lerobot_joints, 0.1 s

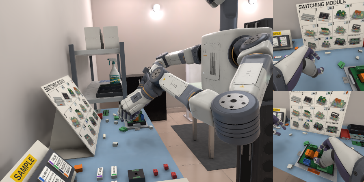R joints 77 70 -102 128 35 -31 98, 468 -149 58, 0 60 -80, 100 0 0, 11, tips 15 28 124, 15 62 125, 6 45 63, -10 43 56, -22 42 51. L joints 56 43 -68 126 31 -77 102, 515 65 98, 13 -48 -87, -97 -26 0, 19, tips 15 -23 124, 15 -71 125, 6 -43 74, -10 -40 65, -22 -39 59. Torso joints 636. Base. Camera 560 860 351, -11 -98 -18, -99 12 -6
{"right_j1.pos": 76.5, "right_j2.pos": 69.8, "right_j3.pos": -101.9, "right_j4.pos": 128.1, "right_j5.pos": 34.9, "right_j6.pos": -31.3, "right_j7.pos": 98.2, "right_grip.pos": 11, "right_thumb_x.pos": 15.1, "right_thumb_y.pos": 27.9, "right_thumb_z.pos": 123.8, "right_index_x.pos": 15.3, "right_index_y.pos": 62.4, "right_index_z.pos": 125.0, "right_middle_x.pos": 6.2, "right_middle_y.pos": 45.0, "right_middle_z.pos": 62.7, "right_ring_x.pos": -9.6, "right_ring_y.pos": 42.6, "right_ring_z.pos": 55.9, "right_little_x.pos": -21.9, "right_little_y.pos": 41.6, "right_little_z.pos": 50.7, "left_j1.pos": 56.5, "left_j2.pos": 43.2, "left_j3.pos": -67.7, "left_j4.pos": 126.3, "left_j5.pos": 30.5, "left_j6.pos": -76.6, "left_j7.pos": 101.8, "left_grip.pos": 20, "left_thumb_x.pos": 14.6, "left_thumb_y.pos": -23.1, "left_thumb_z.pos": 124.2, "left_index_x.pos": 15.1, "left_index_y.pos": -70.9, "left_index_z.pos": 125.3, "left_middle_x.pos": 6.1, "left_middle_y.pos": -43.4, "left_middle_z.pos": 74.2, "left_ring_x.pos": -9.5, "left_ring_y.pos": -40.0, "left_ring_z.pos": 65.5, "left_little_x.pos": -21.5, "left_little_y.pos": -39.5, "left_little_z.pos": 59.2, "t1.pos": 635.7, "forward.pos": 0.0, "left.pos": 0.0, "turn_left.pos": 0.0}

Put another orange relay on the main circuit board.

{"right_j1.pos": 76.0, "right_j2.pos": 69.6, "right_j3.pos": -101.8, "right_j4.pos": 127.9, "right_j5.pos": 34.2, "right_j6.pos": -31.1, "right_j7.pos": 98.6, "right_grip.pos": 0, "right_thumb_x.pos": 16.9, "right_thumb_y.pos": 44.5, "right_thumb_z.pos": 119.1, "right_index_x.pos": 18.0, "right_index_y.pos": 47.4, "right_index_z.pos": 119.8, "right_middle_x.pos": 6.1, "right_middle_y.pos": 44.5, "right_middle_z.pos": 63.0, "right_ring_x.pos": -9.7, "right_ring_y.pos": 42.8, "right_ring_z.pos": 55.9, "right_little_x.pos": -21.6, "right_little_y.pos": 41.7, "right_little_z.pos": 50.7, "left_j1.pos": 56.5, "left_j2.pos": 43.2, "left_j3.pos": -67.7, "left_j4.pos": 126.3, "left_j5.pos": 30.5, "left_j6.pos": -76.6, "left_j7.pos": 101.9, "left_grip.pos": 20, "left_thumb_x.pos": 14.9, "left_thumb_y.pos": -23.2, "left_thumb_z.pos": 123.9, "left_index_x.pos": 14.9, "left_index_y.pos": -70.3, "left_index_z.pos": 125.2, "left_middle_x.pos": 5.7, "left_middle_y.pos": -43.6, "left_middle_z.pos": 73.8, "left_ring_x.pos": -9.5, "left_ring_y.pos": -40.0, "left_ring_z.pos": 65.6, "left_little_x.pos": -21.4, "left_little_y.pos": -39.5, "left_little_z.pos": 59.2, "t1.pos": 635.7, "forward.pos": -0.1, "left.pos": 0.0, "turn_left.pos": 0.0}
